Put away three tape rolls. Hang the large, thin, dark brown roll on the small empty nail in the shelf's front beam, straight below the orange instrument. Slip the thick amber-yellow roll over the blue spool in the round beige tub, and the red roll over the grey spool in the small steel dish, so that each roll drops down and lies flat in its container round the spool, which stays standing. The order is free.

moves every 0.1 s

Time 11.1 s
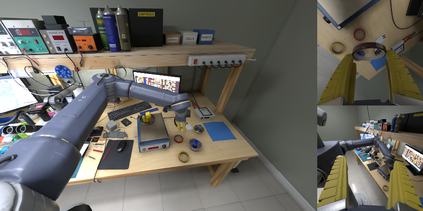C537 R581526283408513536538514592110e657598237 L535627376523590537522458588080e439558360

L447474506506509511500
L447475506506509511500
L447474506506509511500
L447474506507509511500
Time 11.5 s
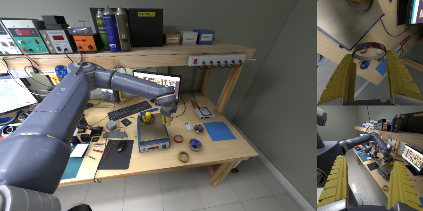C537 R581526283408513536537514592110e657598237 L513617378515589543539455580080e423545358

L447474507507509511500
L446474507507509511500
L447474507506508511500
L447474506506508511500
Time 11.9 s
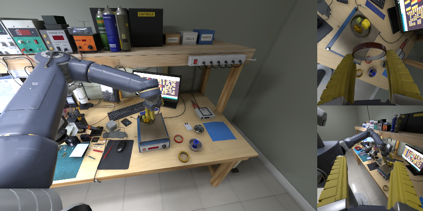C537 R581526283408513536538514592110e657598237 L491606381508586550555454570080e405534351

L447474506506508511500
L447474506507509510500
L447474506507509510500
L447474506507509511500
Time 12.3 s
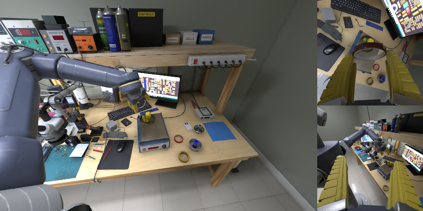C537 R581526283408513536538514592110e657598237 L472597383504582556568456559080e387528339

L448474507507508511500
L448475506507508511500
L448475506507508510500
L448474506507509510500
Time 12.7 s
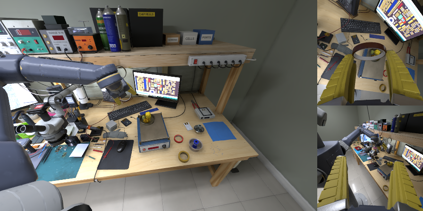C537 R581526283408513536538514592110e657598237 L448585385500576565582463544080e369528325

L448474506507508510500
L448475506507508511500e463527462
L448475506507508511500
L448475507507508511500
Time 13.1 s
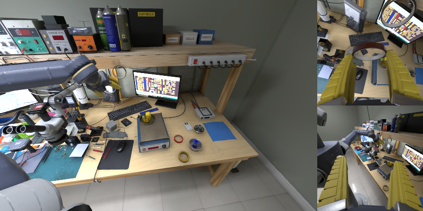C537 R581526283408513536538514592110e657598237 L427575387498570572591472530080e353538308

L448474506507508510500
L451475506507508510500
L455478505506508509500
L464483504505506508500
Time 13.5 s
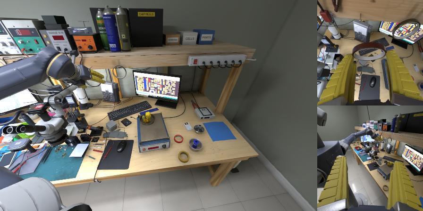C537 R581526283408513536538514592110e657598237 L409566389498564577597481518080e344553295

L475488503504504505500
L488493502
L496497501501500501500
L500500500
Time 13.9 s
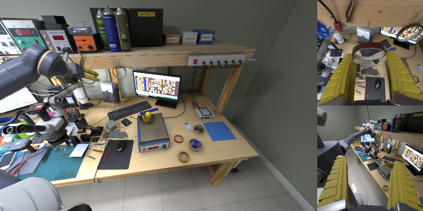C537 R581526283408513536538514592110e657598237 L402563390498561580598485514080e342558291

hold
hold
hold
L499500511
L497499523
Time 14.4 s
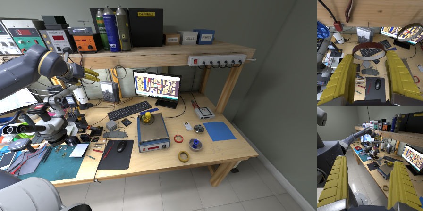C537 R581526283408513536537514592110e657598237 L402563390498561580598485514080e342557292

L496499532
L496500534500500500500
L496500532
L496502527
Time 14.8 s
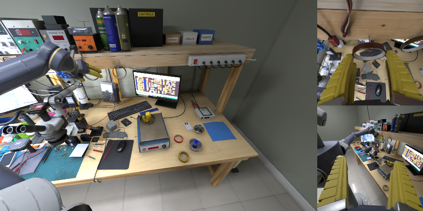C537 R581526283408513536538514592110e657598237 L401563405498561579598486514080e345550298

L497505517
L499509508
L500507503
hold
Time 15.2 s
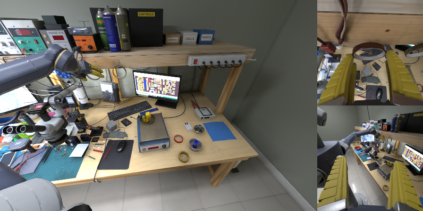C537 R581526283408513536538514592110e657598237 L400566410498561579598486514080e346549299

hold
hold
L500500500500500500522
hold
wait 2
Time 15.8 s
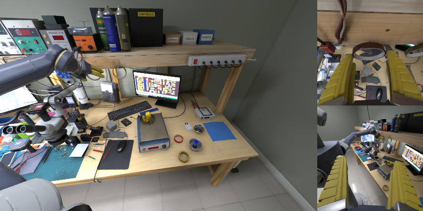C537 R581526283408513536538514592110e657598237 L400566410498561579598485514088e346549299

hold
hold
hold
hold
R496512506499501498479 L502500486
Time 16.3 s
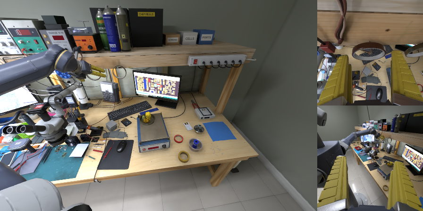C537 R581526283408513536537514592110e657598237 L400566410498561579598486514102e346549299

R492526513498502496500 L504499470
R488539518497502494500 L505493456
R486545521497503493500 L506488451500500500508
R485549523496503492500 L507484450
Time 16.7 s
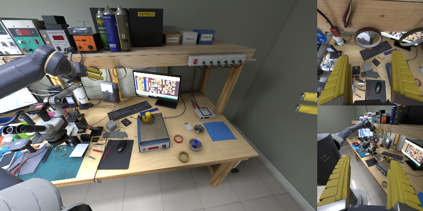C537 R577537288409520537540514590097e655603234 L402564397498560580598485514102e342556293

R485550523496504491500e495512495 L506483453
R486550524496504491500 L505486464
R485550524496504492500 L503490475
R485550524496504492500 L502494488
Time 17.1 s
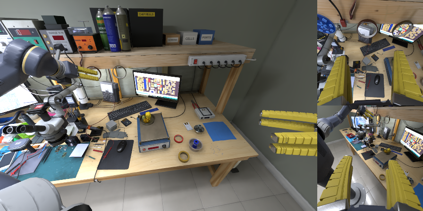C537 R571558298414532540546514588089e653608232 L404558380498560580598485514110e341560288

R485550524496504491500 L501498496
R486550524496503491500
R486550524496503491500
R485550524497504492500e490513511
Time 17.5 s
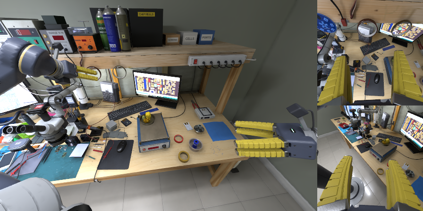C537 R564581309421545542552513584089e651612234 L404557378498561579598485514110e341560288

R485549524497504492500e488514512
R485549524496504492500e488513514
R486550524496504491500e488512515
R485550524496504491500
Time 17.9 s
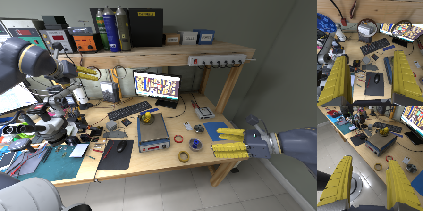C537 R558599318427554543557512582089e645618239 L404557378498561579598486514110e341559288

R486550524496504491500
R486549525496504492500
R486549525497504492500
R485550524497504491500
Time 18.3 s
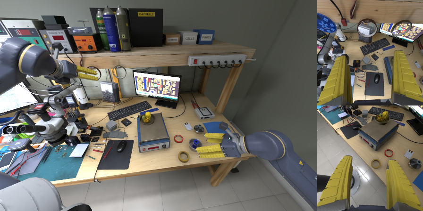C537 R551622329437565543562509578089e639623246 L404557378498561579598486514110e341559288

R485549524496504491500
R485549524496504491500
R486549524496504492500e475515519
R486550524497504492500e473516518
